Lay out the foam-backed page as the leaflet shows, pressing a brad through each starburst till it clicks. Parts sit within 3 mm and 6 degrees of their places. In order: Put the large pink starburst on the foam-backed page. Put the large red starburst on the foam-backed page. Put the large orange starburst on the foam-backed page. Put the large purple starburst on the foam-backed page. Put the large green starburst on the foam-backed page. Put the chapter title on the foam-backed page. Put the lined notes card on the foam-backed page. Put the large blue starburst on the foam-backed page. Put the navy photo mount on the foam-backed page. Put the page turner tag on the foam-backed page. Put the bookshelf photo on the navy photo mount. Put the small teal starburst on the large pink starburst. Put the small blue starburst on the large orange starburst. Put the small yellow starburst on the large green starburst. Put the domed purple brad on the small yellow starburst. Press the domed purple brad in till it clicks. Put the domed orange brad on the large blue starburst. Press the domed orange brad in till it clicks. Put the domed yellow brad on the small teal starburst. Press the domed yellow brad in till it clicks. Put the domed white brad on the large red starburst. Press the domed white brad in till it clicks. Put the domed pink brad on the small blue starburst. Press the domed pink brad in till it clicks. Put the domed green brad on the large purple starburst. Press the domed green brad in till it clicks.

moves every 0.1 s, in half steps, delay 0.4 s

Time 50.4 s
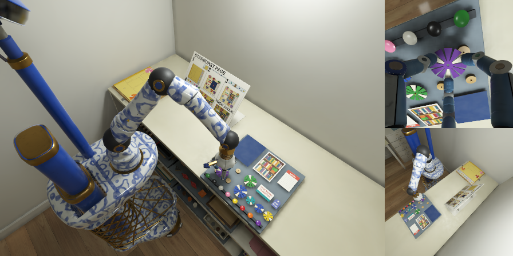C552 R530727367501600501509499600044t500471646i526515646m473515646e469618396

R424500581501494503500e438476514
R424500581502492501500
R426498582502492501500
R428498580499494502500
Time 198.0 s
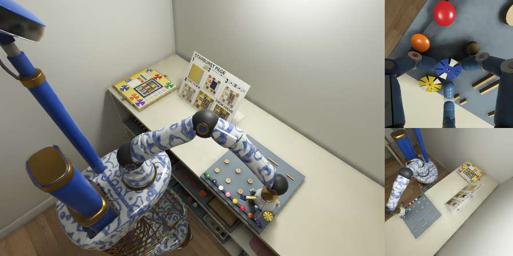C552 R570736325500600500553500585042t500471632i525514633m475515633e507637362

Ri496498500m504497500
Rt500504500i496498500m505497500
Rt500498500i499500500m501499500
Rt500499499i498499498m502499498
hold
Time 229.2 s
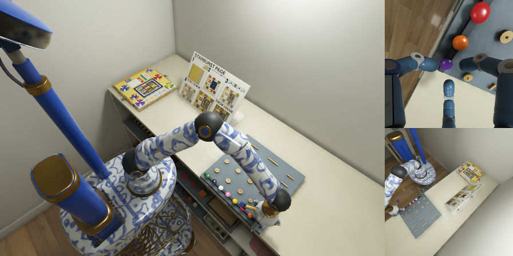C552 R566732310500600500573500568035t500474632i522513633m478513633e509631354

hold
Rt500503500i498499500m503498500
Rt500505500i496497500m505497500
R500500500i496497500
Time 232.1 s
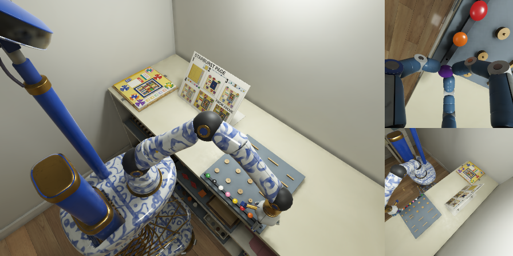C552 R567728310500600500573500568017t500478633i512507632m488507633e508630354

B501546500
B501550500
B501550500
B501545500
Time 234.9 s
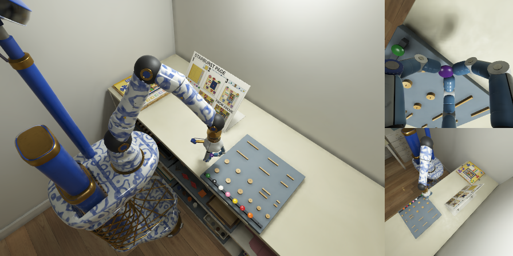C552 R520726388501600500555500583017t500478632i512508633m488507633e459612401

R458496600499488502500
R455496601501488503500
R458494600502488501500
R458494600502486501500
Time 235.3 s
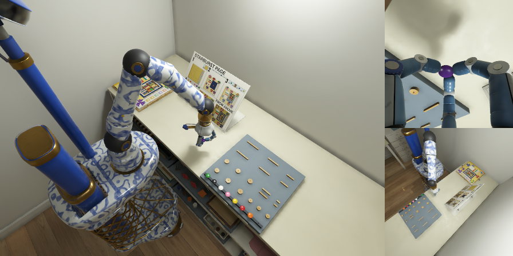C552 R512725407501600500548500588017t500478632i512508633m488507633e450609406

R457494601502486501500
R455494601502486501500
R455494601502488501500
R455496601502488501500e476514538
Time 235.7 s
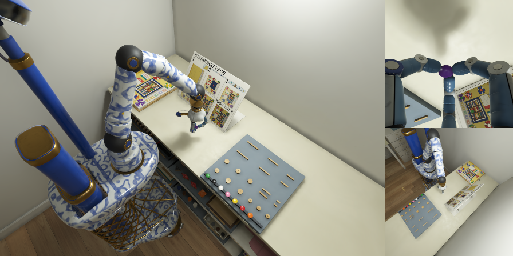C552 R502724428500600500540500592017t500478632i512508633m488507633e442609412

R458496600502486501500
R458496600500486500500
R458494600500488500500
R455496601502488501500
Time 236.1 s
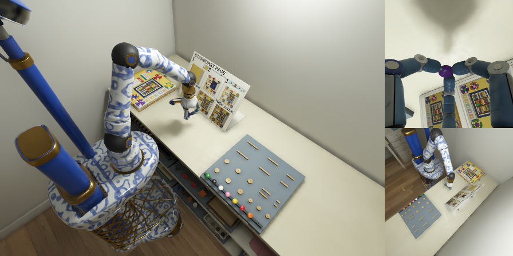C552 R492722452500600500530500595017t500478632i512508633m488507633e437610417

R458496600502486501500
R457496601502486501500
R457496601502488501500
R458496600502488501500
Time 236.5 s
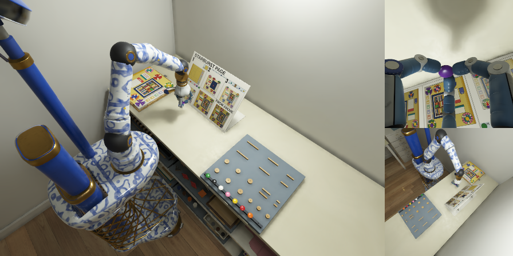C552 R482721473500600499521501598017t500478632i512508633m488507633e433614426

R458500600502488501500e485546548
R457504601503488499500
R458510600503486499500
R458516598502486501500
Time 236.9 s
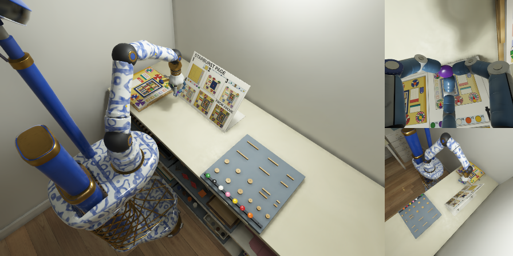C552 R473720494500600499511501599017t500478632i512508633m488507633e430621435

R464526589504488501500
R470532576504492501500
R478530556502494501500
R483524541502496501500
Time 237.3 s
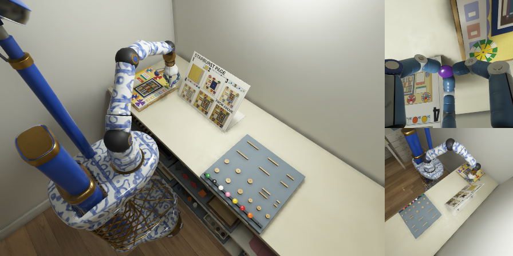C552 R465721513501600499503501600017t500478632i512508633m488507633e428632446

R493512521
hold
hold
hold
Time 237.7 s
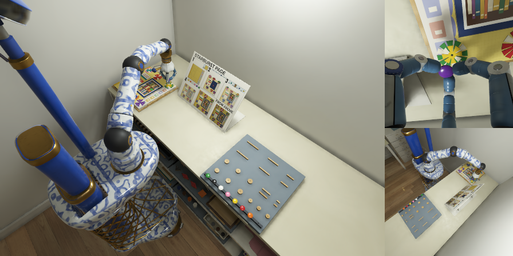C552 R457727530500600499495501600017t500478632i512508633m488507633e429648455

R500512500
R501524498
R501530498
R501526498
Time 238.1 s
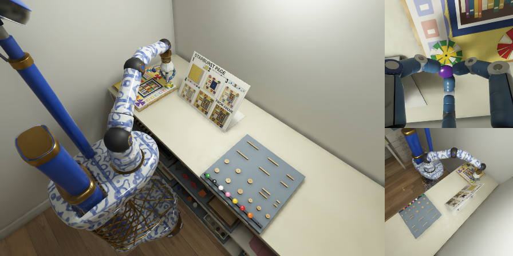C552 R457728532500600500495500600017t500478632i512508633m488507633e430651456

R501522498
R500518500
R500510500
hold
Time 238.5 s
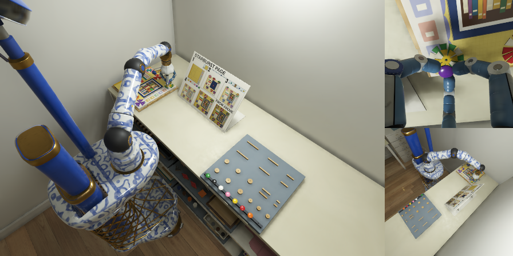C552 R457733531500600500495500600017t500478632i512508633m488507633e430652457

hold
hold
hold
R500500500
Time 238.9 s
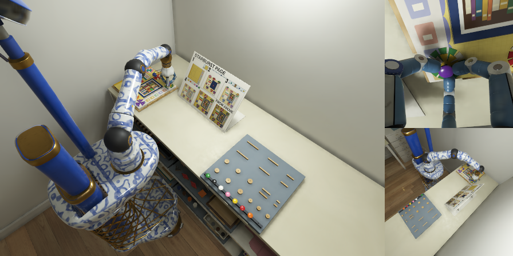C552 R457736531500600500495500600017t500478632i512508633m488507633e430654457

R500502500
R500504500
hold
R500502500
R500502500
R500502500
R501502498
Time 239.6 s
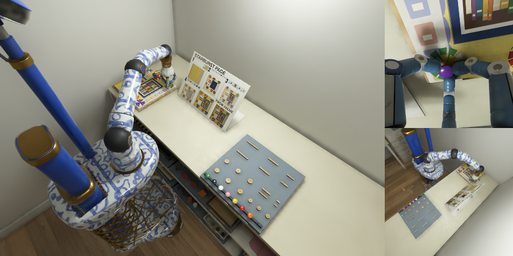C552 R457737532500600500495500600017t500478632i512508633m488507633e430654457

R501504498
hold
R500502500
R500502500
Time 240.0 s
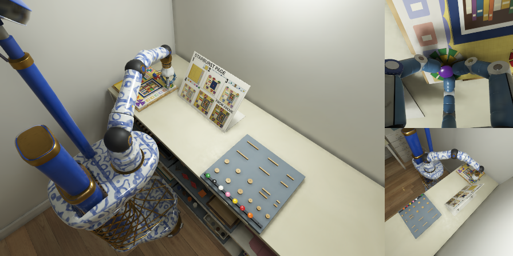C552 R457737532500600500495500600017t500478632i512508633m488507633e430654458

hold
hold
hold
Rt500501499i499499499m502499499
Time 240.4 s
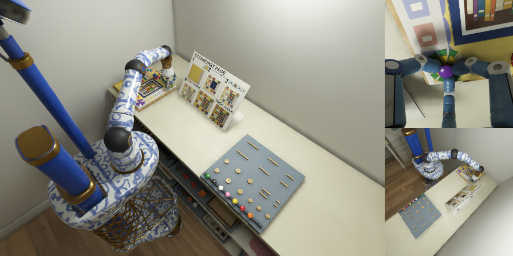C552 R457738531500600500495500600017t500478632i512508633m488507633e430654458

Rt500501500i499500500m501500500
Rt500499500i501501500m499500500
Rt500498500i502501500m498501500
Rt500497500i502501500m497501500
Rt500497500i503502500m497501500
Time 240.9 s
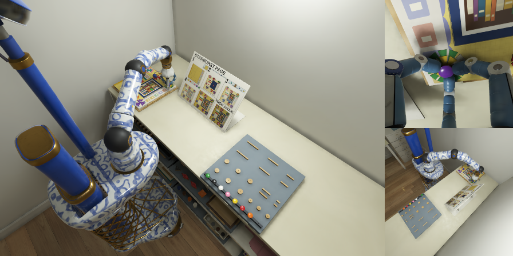C552 R457738531500600500495500600017t500478632i512508633m488507633e430655458

Rm497502500
Rt500500499m498501500
Rt500502500
hold
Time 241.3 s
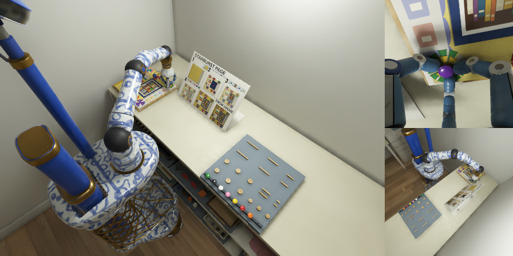C552 R457738531500600500495500600021t500476633i513509633m487508633e430655458

R500494500
R500484500
R499482496t500506500i495496499m505497499
R499490491498498499500
R499498491t500506500
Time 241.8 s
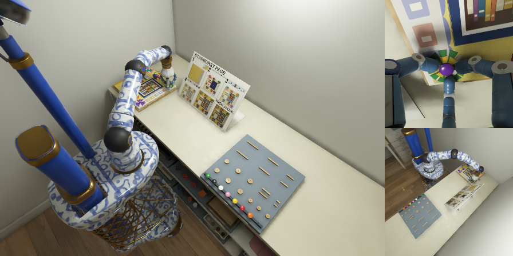C552 R457738531500600500495500600025t500476632i516510633m484510633e430655458

Rt500505500i496497500m504497500
R501502498t500504500i496497500m504497500
R500506500t500504500i496498500m504497500
R500510500t500505500i496498500m504497500
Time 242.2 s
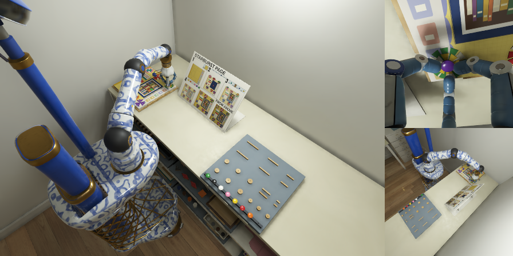C552 R457736531500600500494500600017t500481633i513508633m487508633e430653457

R500510500t500505500i496498500m504498500
R501512498t500505500i496498500m504498500
R501516498t500505500
R501518498t500505500
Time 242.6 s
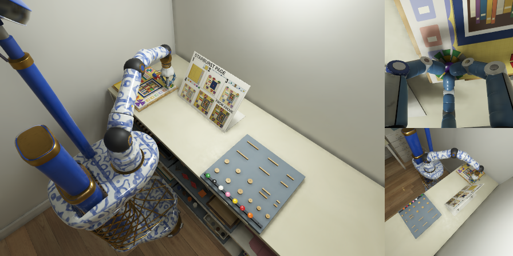C552 R457736530500600499494501600006t500486633i508505633m492505633e430653457

Rt500505500
Rt500502499i498498499m503499499
Rt500503498i496497497m504498497
hold
